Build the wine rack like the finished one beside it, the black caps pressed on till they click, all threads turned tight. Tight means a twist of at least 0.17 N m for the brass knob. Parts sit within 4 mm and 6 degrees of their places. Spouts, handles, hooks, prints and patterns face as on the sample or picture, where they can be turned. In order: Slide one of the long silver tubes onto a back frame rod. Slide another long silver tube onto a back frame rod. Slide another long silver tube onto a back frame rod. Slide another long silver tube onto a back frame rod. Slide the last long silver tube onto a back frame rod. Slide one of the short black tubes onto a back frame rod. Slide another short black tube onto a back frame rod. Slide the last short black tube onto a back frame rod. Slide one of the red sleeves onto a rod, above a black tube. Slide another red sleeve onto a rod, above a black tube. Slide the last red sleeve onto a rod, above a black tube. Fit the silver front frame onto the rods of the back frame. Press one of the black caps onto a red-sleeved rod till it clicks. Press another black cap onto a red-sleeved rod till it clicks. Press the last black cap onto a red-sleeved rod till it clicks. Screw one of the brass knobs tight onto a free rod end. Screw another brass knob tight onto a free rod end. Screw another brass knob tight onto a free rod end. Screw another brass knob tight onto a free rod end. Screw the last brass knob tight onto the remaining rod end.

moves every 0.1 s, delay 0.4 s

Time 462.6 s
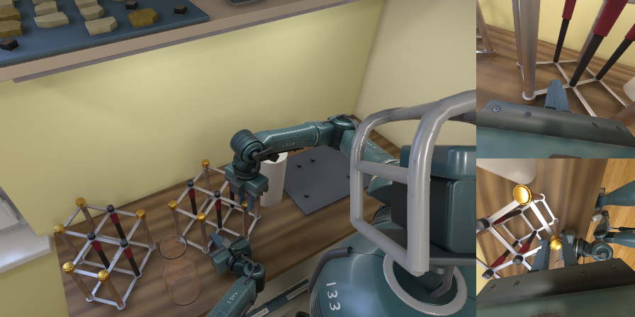C544 R504685396501600500574499432023e567647429 L477723397446529579582500557000e474677293

R499501500500484500500
R499501501500468500500e500495501
R500501501500454500500
R500500501500446500500
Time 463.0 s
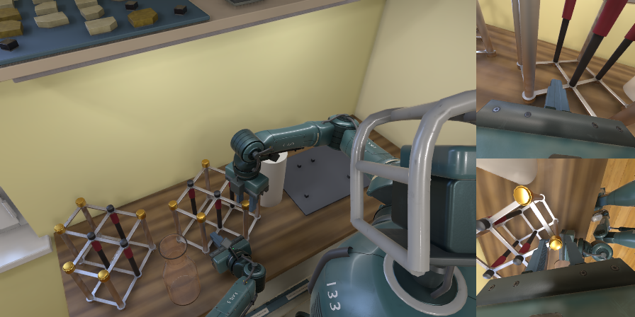C544 R504685396501600500574499432036e567647429 L477723397446529579582500557000e474677293

R499500500500443500500
R499501500500441500500
R499501500500441500500
R500501501500441500500
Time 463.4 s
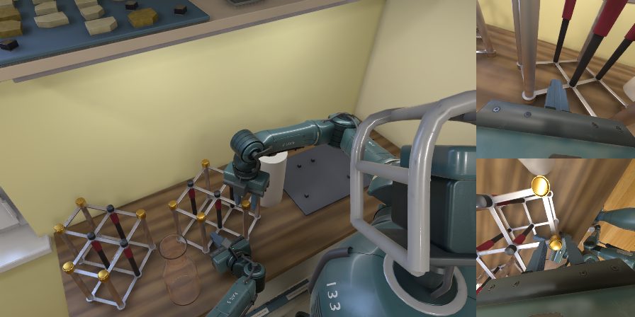C544 R504685396501600500597499476036e568645430 L477723397446529579582500557000e474677293

R500501501500442500500
R499501501500442500500
R499500500500441500500
R499500500500441500500
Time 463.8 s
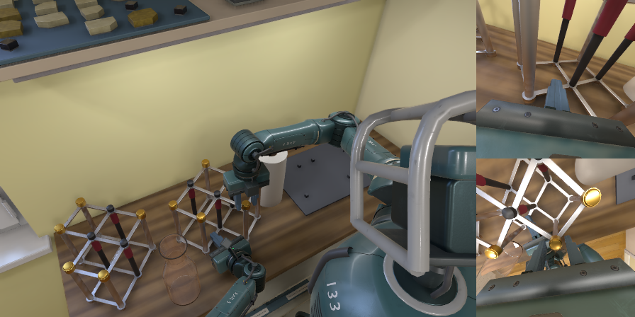C544 R504685396501600500588499547036e568645430 L477723397446529579582500557000e474677293

R499500500500441500500
R499501501500442500500
R500501501500442500500
R500501501500441500500e501495501
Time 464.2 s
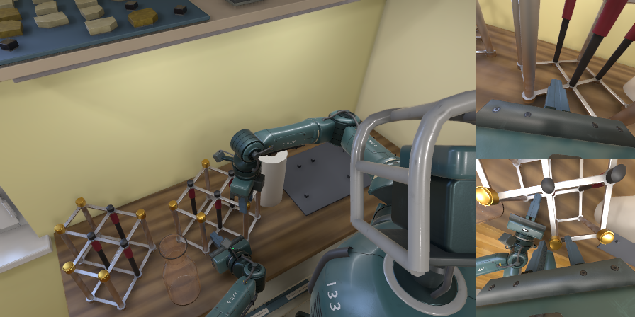C544 R504685396501600500525500597036e568644430 L477723397446529579582500557000e474677293

R500501501500441500500
R499500501500443500500
R499501500500449500500
R499501500500457500500
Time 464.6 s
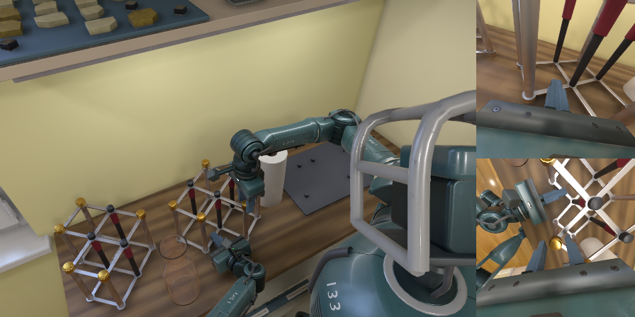C544 R504685396501600500436501577036e568643430 L477723397446529579582500557000e474677293

R500501501500474499500
hold
hold
hold
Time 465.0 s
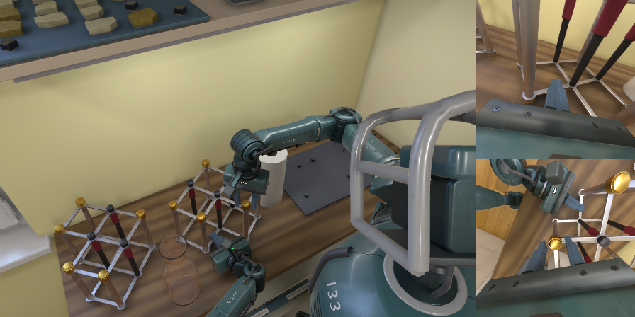C544 R504685396501600500401501511036e568642431 L477723397446529579582500557000e474677293

R499501500500500500480
hold
hold
hold
hold
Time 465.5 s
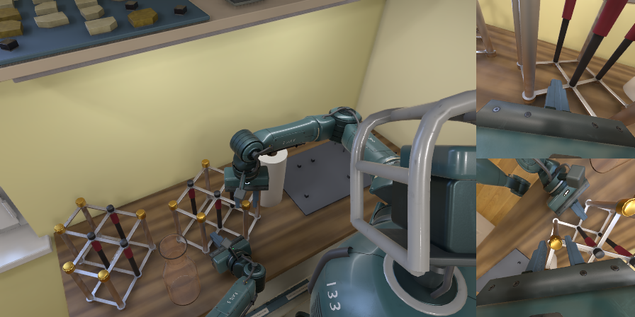C544 R504685396502600500400502496036e568642431 L477723397446529579582500557000e474677293

hold
R499500500499509500500
R499500500499524500490
R499500500500539500500
R500500500500550500500
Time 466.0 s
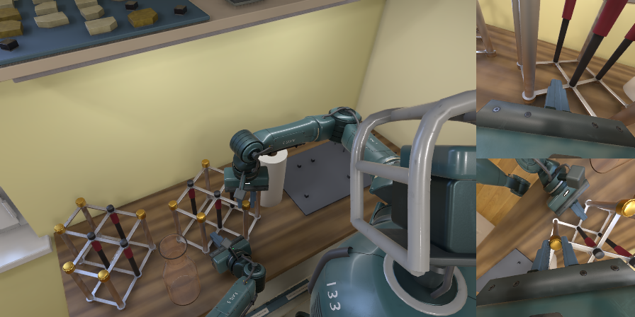C544 R504685396502600500400502496023e568642430 L477723397446529579582500557000e474677293

R500500500500556500500
R500500500500559500500
R499500500500559500500e500500500
R499500500500558500500
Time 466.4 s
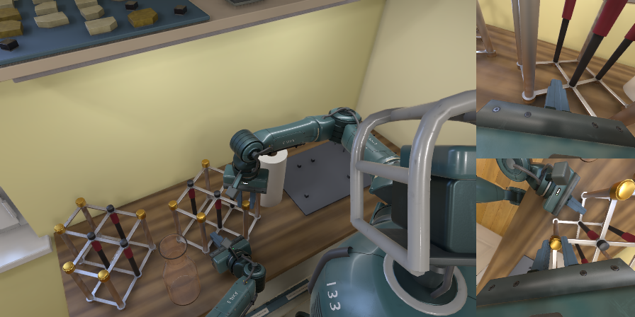C544 R504685396502600500406501534022e568642430 L477723397446529579582500557000e474677293

R500500500500558500500
R500500500500559500500
R500500500500559500500
R500500500500559500500
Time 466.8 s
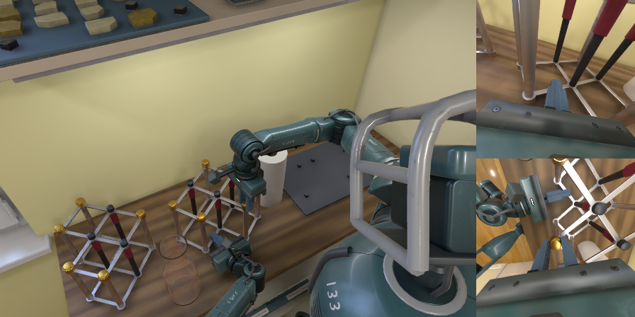C544 R504685396501600500462501593022e568643430 L477723397445529579582500557000e474677293

R500500500500559500500
R500500500500559500500e499498500
R500500500500555500500
R500500500500547500500
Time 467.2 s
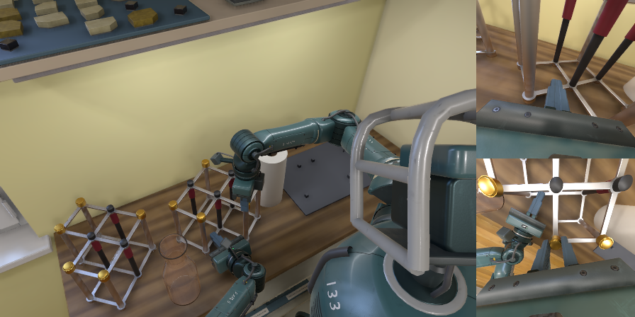C544 R504685396501600500543499590022e568644430 L477723397446529579582500557000e474677293

R500500500500534500500
R500500500499518499500
hold
R499500501
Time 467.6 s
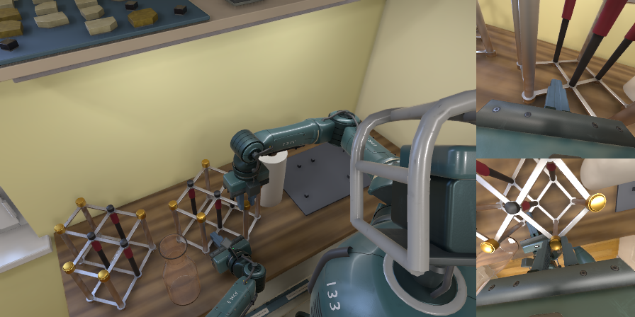C544 R504685396501600500595499532022e568645430 L477723397446529579582500557000e474677293

hold
R499500501500505500500
R499500501500511500500
R500500501500513500500
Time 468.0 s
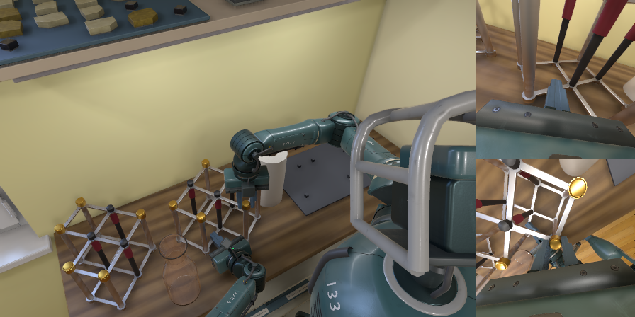C544 R504685396501600500599499512023e568645430 L477723397446529579582500557000e474677293

hold
hold
hold
hold
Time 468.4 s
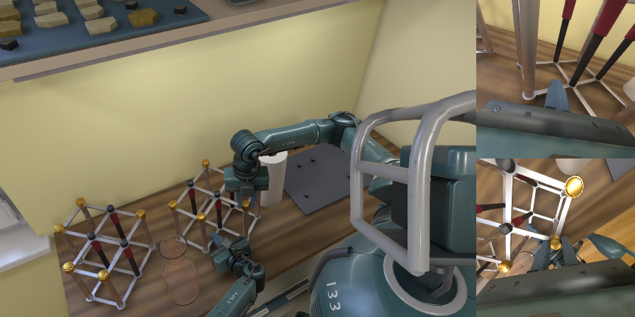C544 R504685396501600500600499503024e568645430 L477723397446529579582500557000e474677293

R499500501500501500540 L500510498497500499524
R499500501500501500540
R499500501500501500540
R500500501500501500540 L499510497
R500500501500501500540
R500501500500501500540
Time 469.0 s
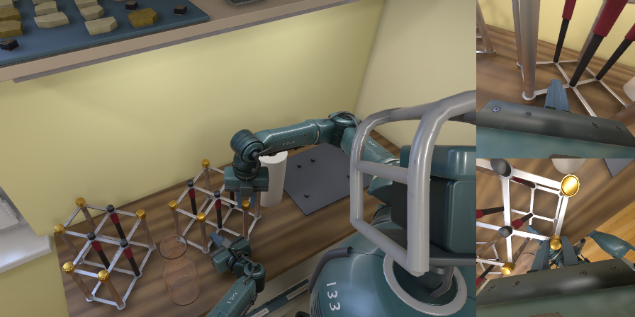C544 R504685396501600500600499500024e568645430 L477723397446529579582500557005e474677293

R499501500500500500540
R499501500500500499540
R499501500500500499540
R499501501500500500540
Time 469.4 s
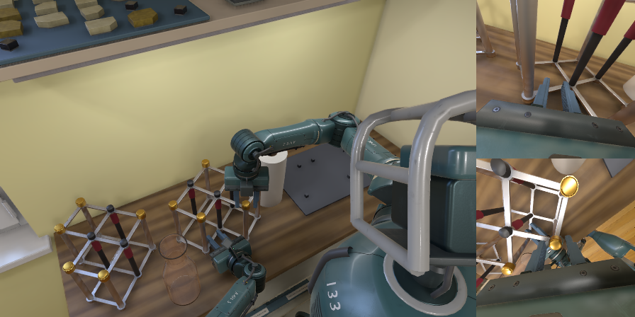C544 R504685396501600500600499499047e568645430 L478723397446529579582501557023e474677293

hold
hold
hold
hold
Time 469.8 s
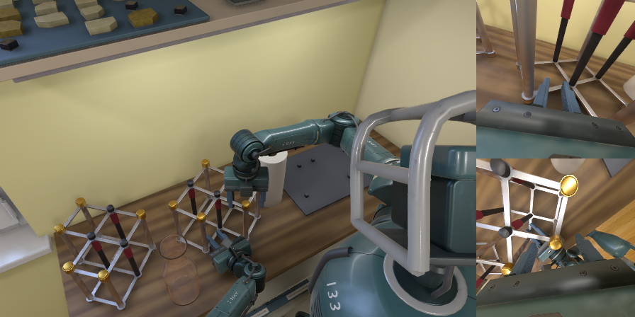C544 R504685396502600500600498498083e567645430 L478723397446529579582501557023e474677293

hold
hold
R500498500 L499507497
R500487501 L500499496
